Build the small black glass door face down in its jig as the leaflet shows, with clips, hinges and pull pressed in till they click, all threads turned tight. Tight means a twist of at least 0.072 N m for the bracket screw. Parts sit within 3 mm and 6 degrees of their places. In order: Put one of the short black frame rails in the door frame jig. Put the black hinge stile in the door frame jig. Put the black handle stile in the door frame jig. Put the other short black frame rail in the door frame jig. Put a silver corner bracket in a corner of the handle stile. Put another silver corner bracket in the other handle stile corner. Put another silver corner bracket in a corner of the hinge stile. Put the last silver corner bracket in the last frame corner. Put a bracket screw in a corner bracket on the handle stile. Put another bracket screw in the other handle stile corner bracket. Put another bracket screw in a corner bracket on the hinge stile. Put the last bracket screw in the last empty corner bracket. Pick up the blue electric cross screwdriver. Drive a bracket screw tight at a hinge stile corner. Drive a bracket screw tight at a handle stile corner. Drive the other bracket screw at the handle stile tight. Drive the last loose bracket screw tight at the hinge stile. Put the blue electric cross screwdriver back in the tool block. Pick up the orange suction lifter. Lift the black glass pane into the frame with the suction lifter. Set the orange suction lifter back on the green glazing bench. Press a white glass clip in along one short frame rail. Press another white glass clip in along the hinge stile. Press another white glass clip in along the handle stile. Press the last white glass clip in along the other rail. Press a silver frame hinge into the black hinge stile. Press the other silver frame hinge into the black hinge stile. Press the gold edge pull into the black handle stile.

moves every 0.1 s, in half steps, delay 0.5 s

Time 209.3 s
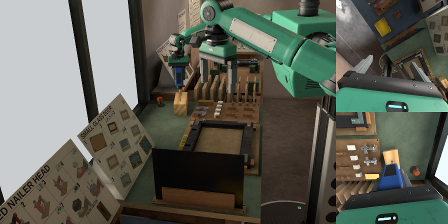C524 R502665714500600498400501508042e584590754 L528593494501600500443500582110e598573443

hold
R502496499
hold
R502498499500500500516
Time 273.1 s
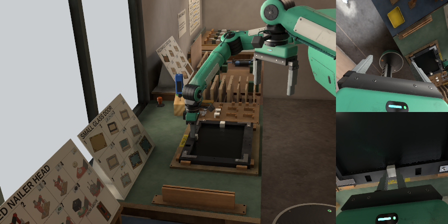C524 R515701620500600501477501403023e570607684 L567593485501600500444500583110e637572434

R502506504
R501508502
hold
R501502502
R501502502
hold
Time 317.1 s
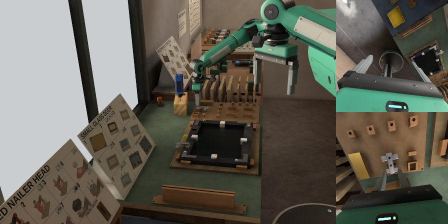C524 R528700711500600500477500403034e607603735 L567593486501600500444500583110e637573434

R503498501500500500466
hold
hold
R502498499
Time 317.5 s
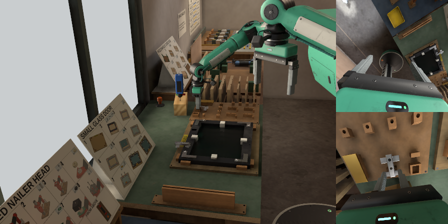C524 R528704711500600500477500403034e606605735 L567593486501600500444500583110e637573434

hold
hold
R502480499500502500500
R502462499500508500500
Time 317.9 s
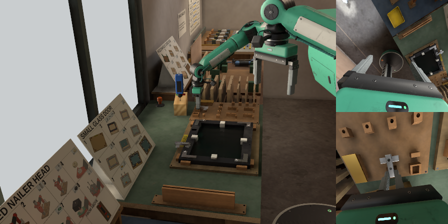C524 R528704711500600500477500403015e606605735 L567593486501600500444500583110e637573434

R502456495500522500500
R501462488500536500500
R499464476500548500500
R495468464500556500500
R495474451500562500500e477490485
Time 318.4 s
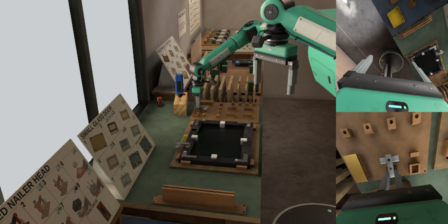C524 R528701711500600500474500403015e607603735 L567593486501600500444500583110e637573434

R493480443500568500500
R492484439500570500500
R494490440498570501500
R494492440498570501500
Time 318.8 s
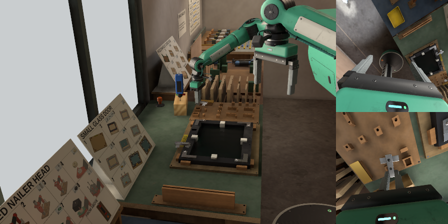C524 R527694706500600500445500417015e607601736 L567593486501600500444500583110e637573434

R494494440498570501500
R491494439500570500500
R491494439500570500500
R492496441500570500500e466504468
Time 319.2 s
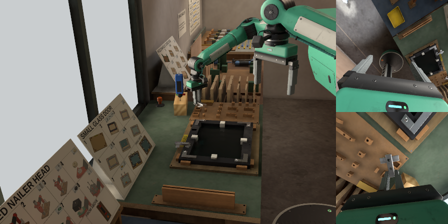C524 R525691694500600500411500454015e602600732 L567593486501600500444500583110e637572434

R494494440498572501500e469500471
R494494440498572501500
R494494440498570501500
R492494441500570500500
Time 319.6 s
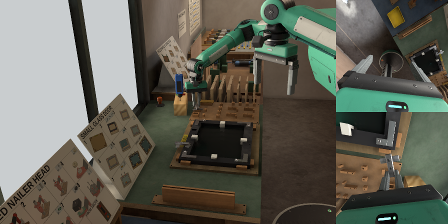C524 R523690681500600500400500503015e597601727 L567593486501600500444500583110e637572434

R491494439500570500500
R491494439500570500500
R492496441500570500500
R492496441498572501500
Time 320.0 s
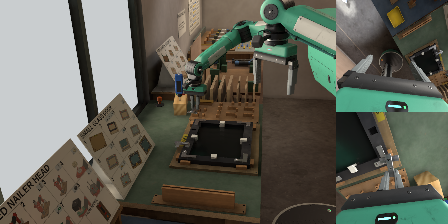C524 R521689668500600500415500552015e591602722 L567593486501600500444500583110e637572434

R492498441499570503500
R493504443501568502500
R493510447500566500500e472510454
R496518462500558500500
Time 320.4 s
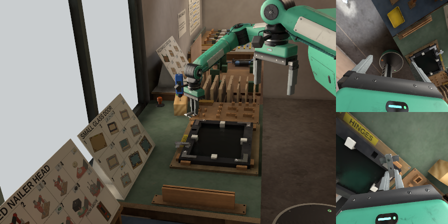C524 R519688655500600500451500587015e585604714 L567593486501600500444500583110e637572434

R499524476498546501500
R501528488498530501500
R501526497498514501500
R501514502500504500500
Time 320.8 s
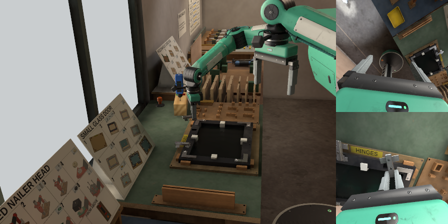C524 R517690643500600501499499600015e580606706 L567593485501600500444500583110e637572434

hold
R503498501
hold
hold
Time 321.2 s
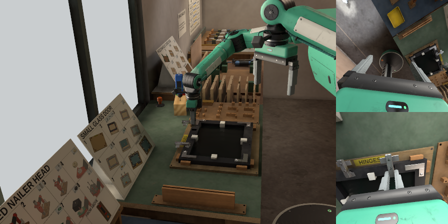C524 R516695640500600500523500597015e578609702 L567593485501600500444500583110e637572434

hold
hold
hold
R503500501
R504506503500502500500
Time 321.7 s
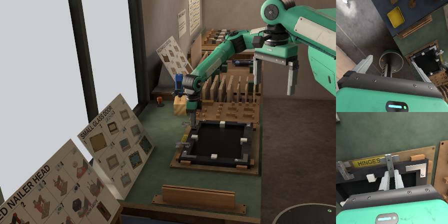C524 R516696640500600500523500597015e578610702 L567593485501600500444500583110e637572434

R502510504
R502510504
R503508501
R503508501
R501508502
R501508502
R501508502
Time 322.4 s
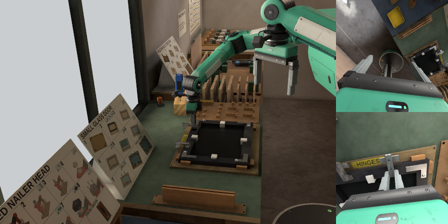C524 R516698640500600500524500597015e578611702 L567593485501600500444500583110e637572434

hold
hold
R504498503
hold
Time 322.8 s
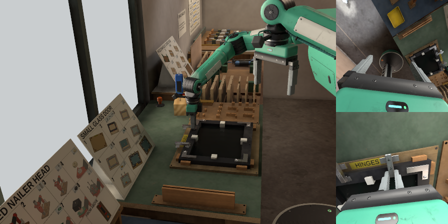C524 R517700640500600500524500597015e578612701 L567593485501600500444500583110e637572434

R503500501
R503506501
R503514501
R503518501
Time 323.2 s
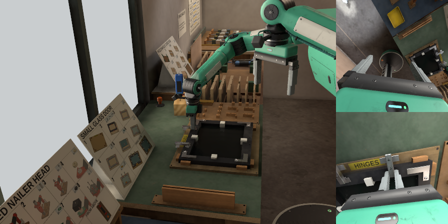C524 R516701640500600500524500597015e578612701 L567593485501600500444500583110e637572434

R503524501
R504528503
R503528501
hold
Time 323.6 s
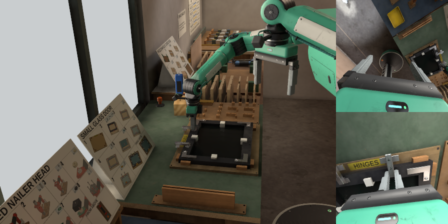C524 R516702640500600500524500597015e578613701 L567593485500600500444500583110e637572434

hold
hold
hold
hold
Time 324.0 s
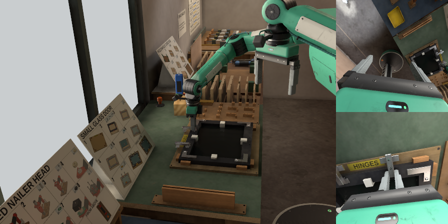C524 R516702640500600500524500597015e578613700 L568593485500600500444500583110e637572434

R501500502
R503500501
R504500500
R504502500500498500519
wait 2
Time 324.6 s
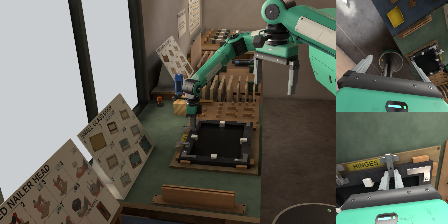C524 R516702640500600501524499597015e578613700 L567593485500600500444500583110e637572434

hold
R501494502
R502476504500498500500
R503458505500494500508
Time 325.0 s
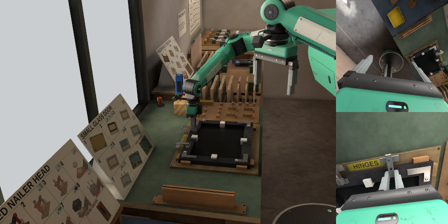C524 R517703640500600501524499597034e578613700 L567593485500600500444500583110e637572434

R505452515498486501500
R508456529498480501514
R515464551500472500500
R520472571500464500520
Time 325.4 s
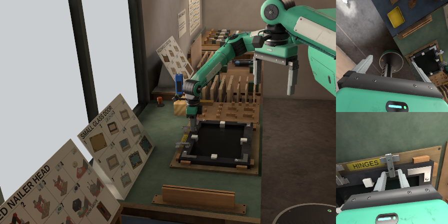C524 R517702640500600501523499597034e578613700 L567593485501600500444500583110e637572434

R524480591500456500500
R528486607500452500521
R529490615499450498500
R529492618499448498503
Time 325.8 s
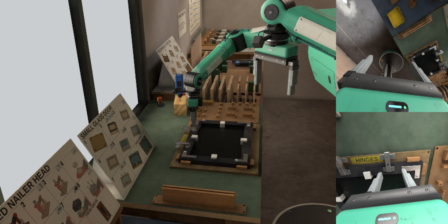C524 R518692646500600500509500600056e581607708 L567593485501600500444500583110e637572434

R529494615500446500500e556482557
R529494615500446500500e556480552
R529492613500448500500
R529492615500448500500
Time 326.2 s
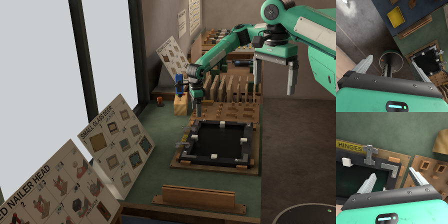C524 R523689667500600500476500597097e592604722 L567593486501600500444500583110e637572434

R529492615500448500500
R529494615500448500500
R529494611500448500500
R529496604500450500500
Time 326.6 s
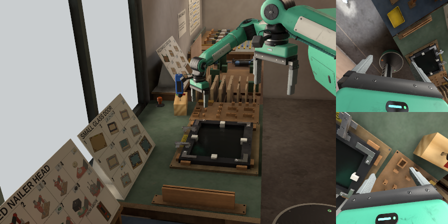C524 R529688691500600500440500580100e605600734 L567593486501600500444500583110e637572434

R523504589500458500500
R518514571500466500500
R513522547500474500500
R507528528503480501500e499502498
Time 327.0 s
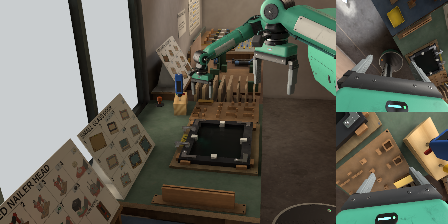C524 R535687715500600499415501552100e618598742 L567593486500600500444500583110e637572434

R505534511503488501500e486504494
R504532503e487508493
R502518499
hold
